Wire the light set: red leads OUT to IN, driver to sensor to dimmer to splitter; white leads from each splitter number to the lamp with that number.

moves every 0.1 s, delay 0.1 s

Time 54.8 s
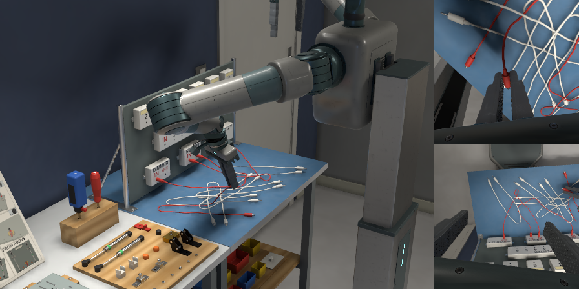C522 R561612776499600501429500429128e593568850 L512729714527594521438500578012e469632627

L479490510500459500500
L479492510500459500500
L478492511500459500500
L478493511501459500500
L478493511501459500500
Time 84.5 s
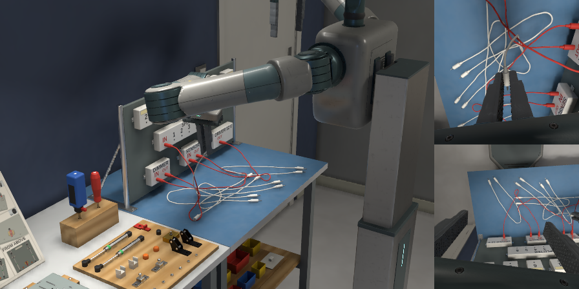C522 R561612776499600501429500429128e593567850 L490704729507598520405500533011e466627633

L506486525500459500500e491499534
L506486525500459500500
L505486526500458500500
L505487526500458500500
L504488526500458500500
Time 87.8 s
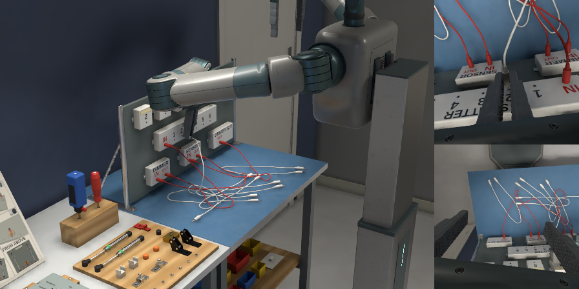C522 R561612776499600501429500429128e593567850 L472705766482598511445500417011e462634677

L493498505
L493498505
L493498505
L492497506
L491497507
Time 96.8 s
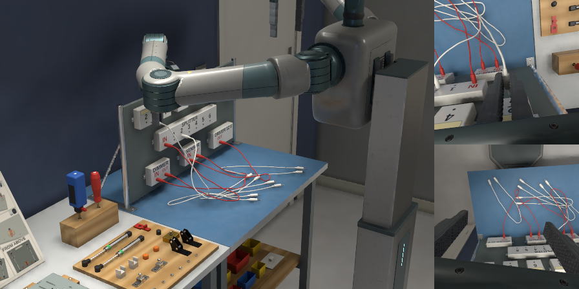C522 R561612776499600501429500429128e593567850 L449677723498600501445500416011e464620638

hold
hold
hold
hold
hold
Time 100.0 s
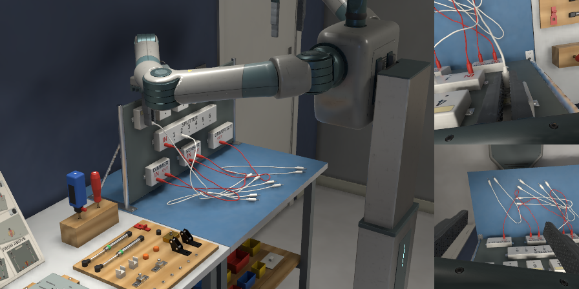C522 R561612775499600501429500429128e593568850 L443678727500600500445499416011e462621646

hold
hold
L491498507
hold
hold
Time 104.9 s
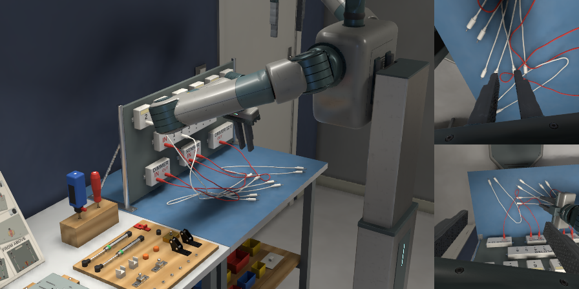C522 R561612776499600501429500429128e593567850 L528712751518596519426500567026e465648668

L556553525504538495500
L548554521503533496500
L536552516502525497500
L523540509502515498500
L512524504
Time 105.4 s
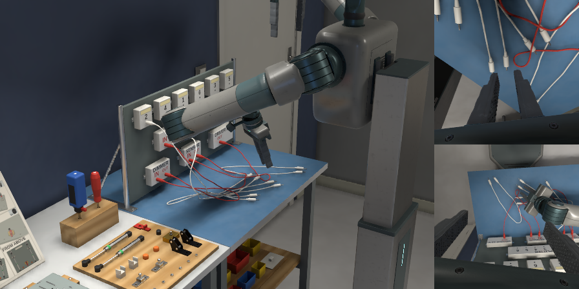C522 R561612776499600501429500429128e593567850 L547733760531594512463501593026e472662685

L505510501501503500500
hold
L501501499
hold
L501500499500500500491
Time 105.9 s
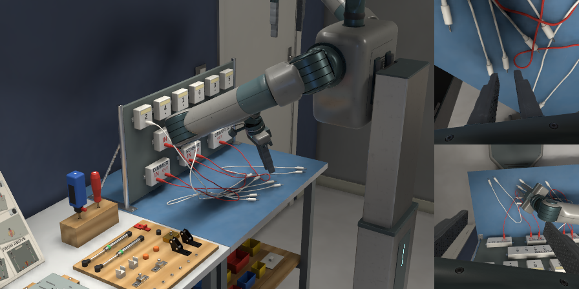C522 R561612776499600501429500429128e593567850 L549737760532594511467500594026e474666687

L501505498
L501515497500501500500
L501524496
L500529497500502500500
L500528498
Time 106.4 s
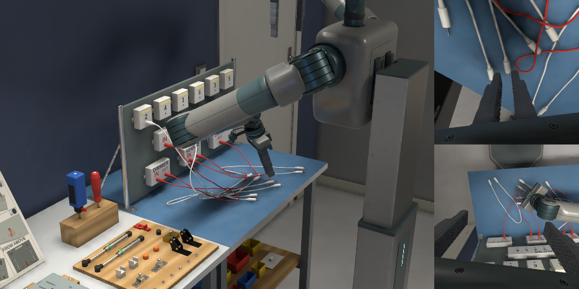C522 R561612776499600501429500429128e593567850 L549742760532594511468500595017e475668686

L501524498
L501517498
hold
hold
hold
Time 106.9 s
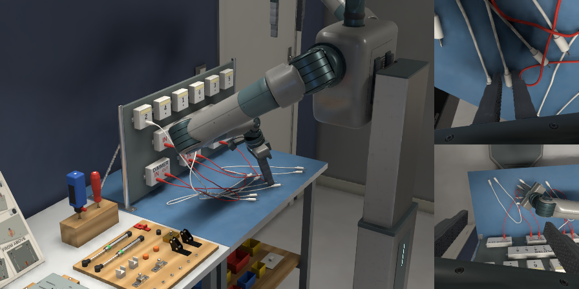C522 R561612776499600501429500429128e593567850 L549750759532594510469500595017e477672685

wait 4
L500499499
hold
hold
hold
L500499500501500500483
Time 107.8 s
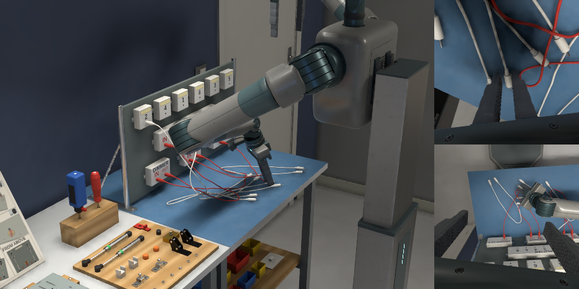C522 R561612776499600501429500429128e593567850 L548750759532594510469500595017e477672685

hold
hold
L501500499500500500500
L501495499
L499479498500498500500
L495460498500493500500
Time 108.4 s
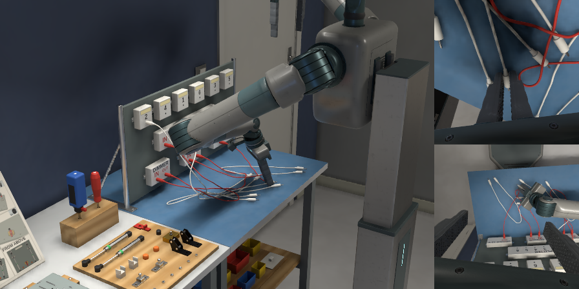C522 R561612776499600501429500429128e593567850 L548750759532594511469500595011e477672685

L485446495500484500500
L476443493500474500500
L468452491500466500500e484477466
L464464489500461500500e489485461
L462473488499459500500
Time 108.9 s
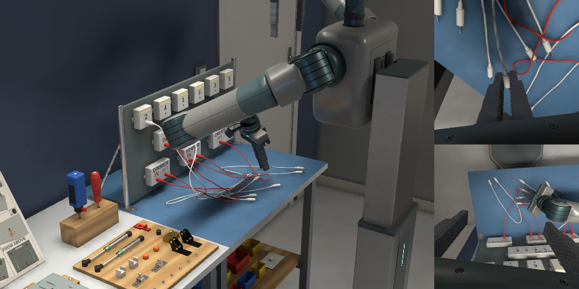C522 R561612776499600501429500429128e593567850 L542732758529594518448499585011e472664678

L462477487499458500500
L461477487499458500500
L460476486499458501500
L459473485499458501500
L459471484499458501500
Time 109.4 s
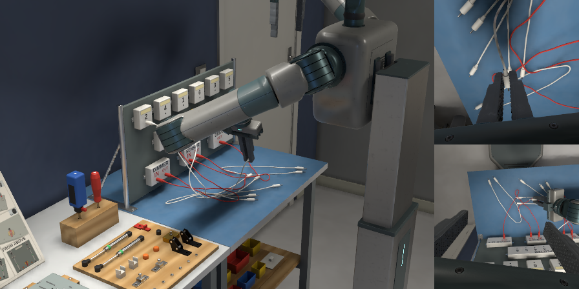C522 R561612776499600501429500429128e593568850 L527723753515594529411500545011e470661663

L460468483499458501500
L462467483499458500500
L463467484499457500500
L465468486500457500500
L466468487500457501500
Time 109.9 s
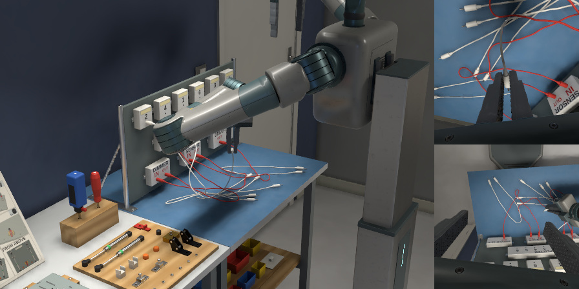C522 R561612776499600501429500429128e593568850 L511711747497595532400500491011e469658655

L467468488501458501500
L466469489501458501500e495487508
L464472492501458501500e494487510
L455480499500460501500e494486512
L446490508500464501500e492480510
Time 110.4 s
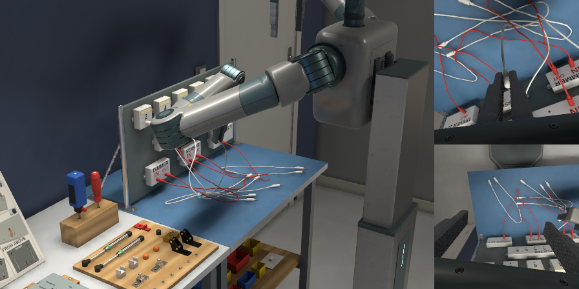C522 R561612776499600501429500429128e593568850 L498699743480595526421500439011e467654656

L440507521500475501500e494485509
L439520529e497493509
L445525531501494501500
L455523527
L471516518
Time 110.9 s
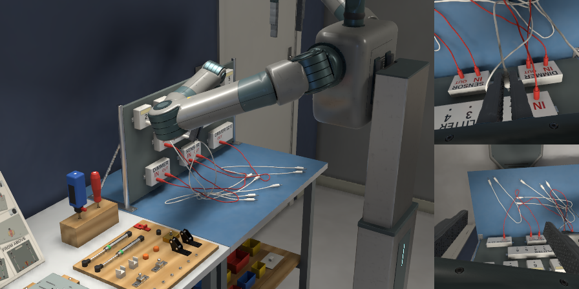C522 R561612776499600501429500429128e593567850 L476702750473595517445499416011e465649660

hold
hold
hold
hold
hold
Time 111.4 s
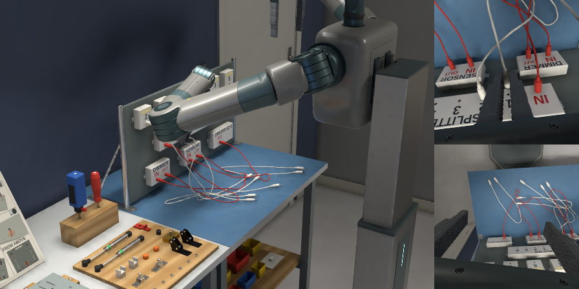C522 R561612776499600501429500429128e593567850 L468706754472594518446500416011e466651661

L501499500
hold
hold
L502498501
hold
hold
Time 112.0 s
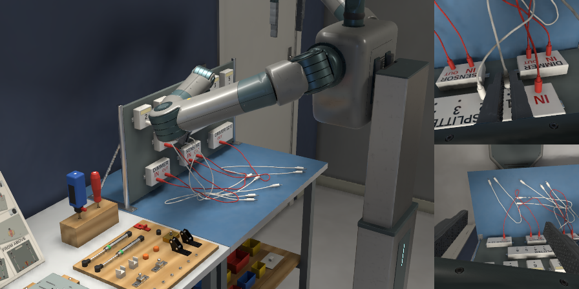C522 R561612776499600501429500429128e593567850 L468706755472594518445500416011e466651661

L501499500
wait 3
L499499501
L498499502
L496499504
L495499504
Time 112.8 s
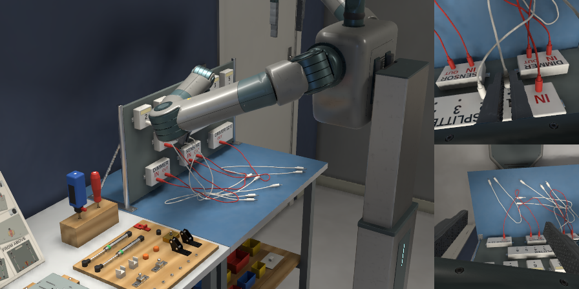C522 R561612776499600501429500429128e593567850 L468706755472594518445500416011e466651661

L495499504
L495498504
L495498504
L494498504
L493498504
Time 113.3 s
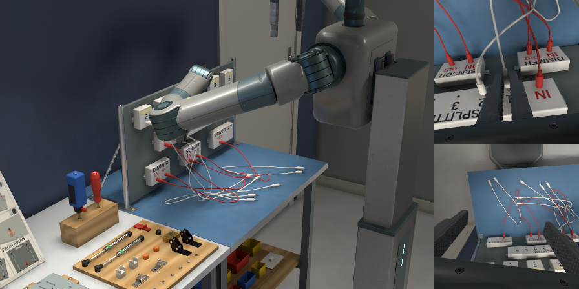C522 R561612776499600501429500429128e593567850 L466706757472594518445500416011e466650662

L493498505
L493498505
L492498506
L491497507
L490497507
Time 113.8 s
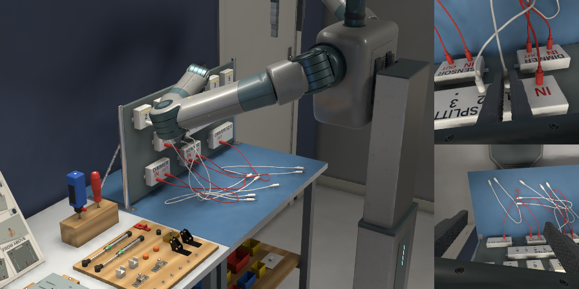C522 R561612776499600501429500429128e593568850 L464706758473595517445500416011e466650664

L490497507
L489497508
L500499501501500501500
hold
hold
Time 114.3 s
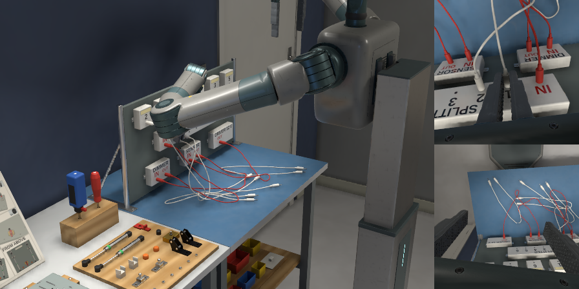C522 R562612775499600501429500429128e593568850 L464706758474595516445499416011e465650665

hold
hold
hold
L502499500500500500500
hold
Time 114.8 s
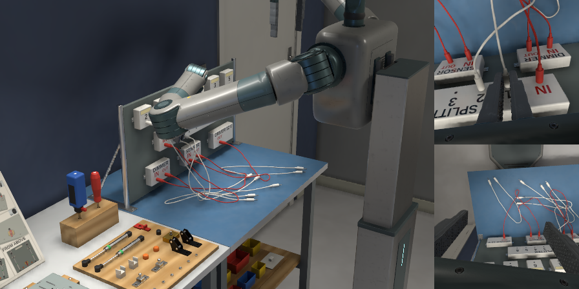C522 R561612776499600501429500429128e593568850 L464706758474595517445500416011e465650664

hold
hold
L501499500
hold
hold
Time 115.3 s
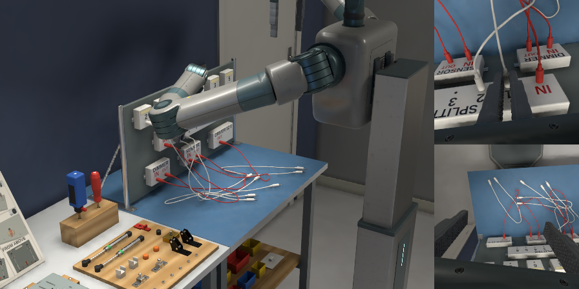C522 R561612776499600501429500429128e593567850 L464706758474595517445499416011e465650664

hold
L502499499500500500515
hold
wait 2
L501498499
L505490497501500502500
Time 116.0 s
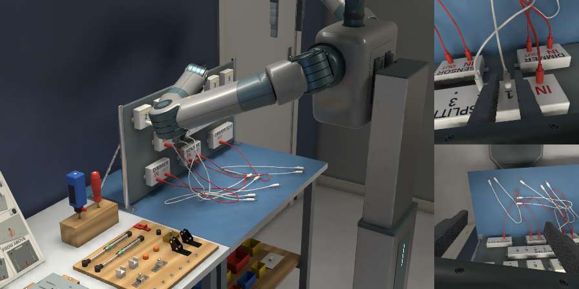C522 R561612776499600501429500429128e593567850 L464706758474595517445500416026e465650664

L511481493
L526473484502500502500
L541471476501501501500
L555480473500511500500
L563492477499522499500
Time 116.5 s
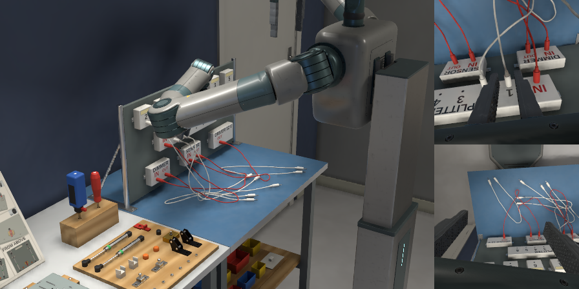C522 R561612776499600501429500429128e593567850 L470699754472594518445500416026e465648662

L564504484498532498500e502503490
L562511491498537498500e502503493
L557514496497540498500
L554516499497541498500
L552517501497541498500
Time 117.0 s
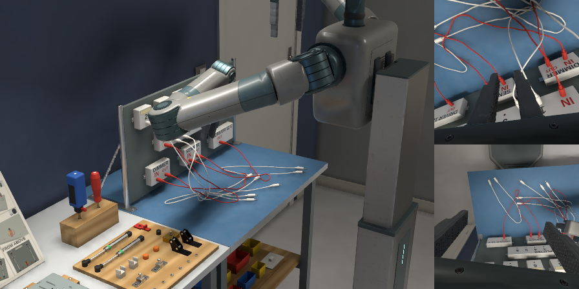C522 R561612776499600501429500429128e593567850 L493699748481595525418499443026e465649658

L550517502498541498500
L549517502498541499500
L548517502498541499500
L547518503497541499500
L547518504497541500500
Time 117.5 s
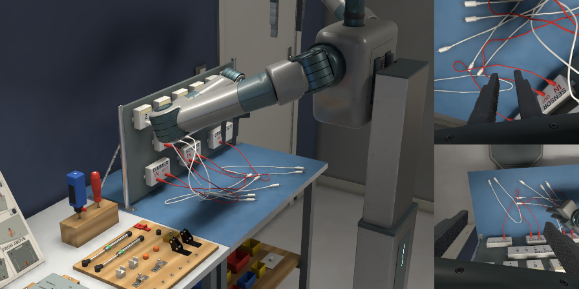C522 R561612776499600501429500429128e593567850 L511706749498596528400499494026e466652661

L546519504497541500500
L546520504498542500500
L545521504498541501500
L546523504498541501500
L546525503498541501500e507508541
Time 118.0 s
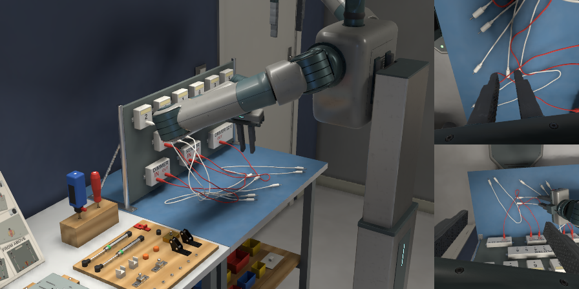C522 R561612776499600501429500429128e593567850 L529714751511597521412500547026e467655671

L546528503498541501500
L545532503499541502500
L543538503499540502500
L537542503499533502500
L528543502499525501500
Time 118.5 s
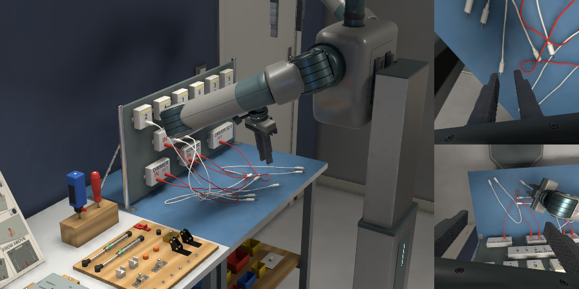C522 R561612776499600501429500429128e593567850 L546726752518598511450500586026e472660688

L517532500500515501500
L509519499
hold
hold
hold
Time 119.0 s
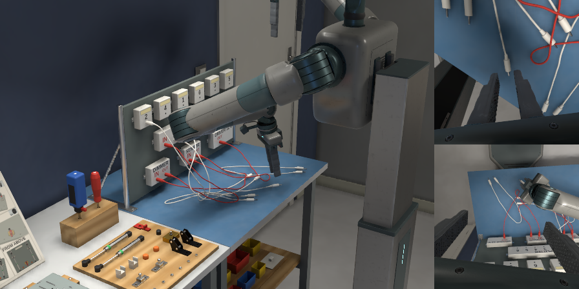C522 R561612776499600501429500429128e593567850 L553737753519598506470500595026e476666695

L501499500500500500500
L500500500
L500508500500501500500
L499518500
L499527500500502500500
L499529500
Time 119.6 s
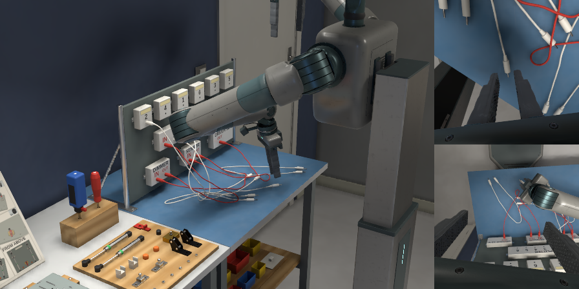C522 R561612776499600501429500429128e593568850 L553739753519598506471500596026e477667694

L499527500
L500522500
L500514499
hold
hold
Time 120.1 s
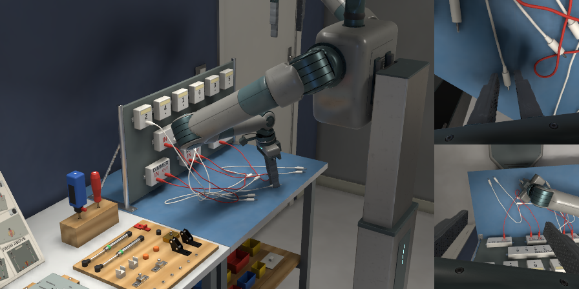C522 R561612776499600501429500429128e593568850 L553749754519598505472500596026e479671693

hold
L501500499
hold
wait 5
L500500499500500500474
hold
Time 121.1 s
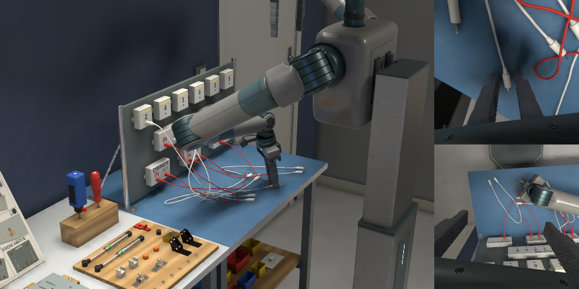C522 R561612776499600501429500429128e593568850 L552750754519598505472500596026e479672692

hold
hold
L499491498500498500500
L496474498500495500500
L491454499500488500500
L483438500500478500500
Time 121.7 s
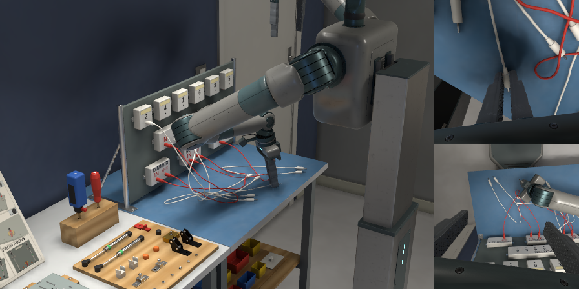C522 R561612776499600501429500429128e593568850 L552748753519598506471500596011e478671692

L476431499500469500500
L471432499500463500500
L469436498500460500500
L468441498500459499500
L467445499500458500500
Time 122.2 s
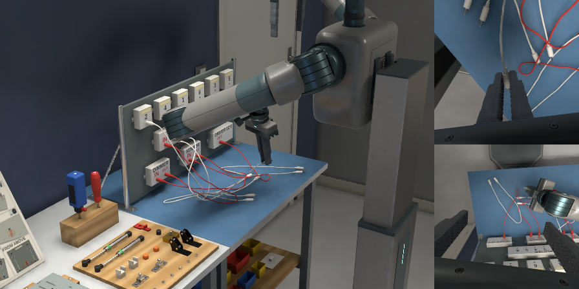C522 R561612776499600501429500429128e593568850 L543724753516598513437500578011e472661687

L468448499500458500500e486472486
L468450499500458500500
L467452499500459500500
L468454499500459500500
L467455500501459500500
